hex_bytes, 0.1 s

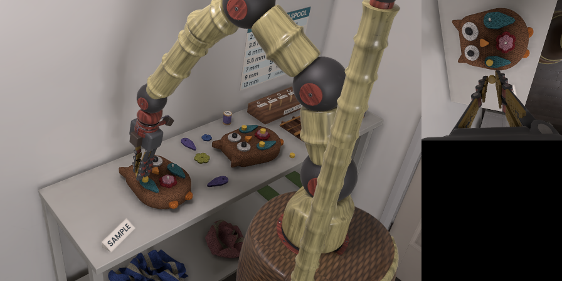R -148 946 1121, -14 99 8, 72 16 -68, 18. Base. Camera 1085, 4 59 81, 100 -7 0

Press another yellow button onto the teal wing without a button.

90D7DB7EC802813864FFF800800800
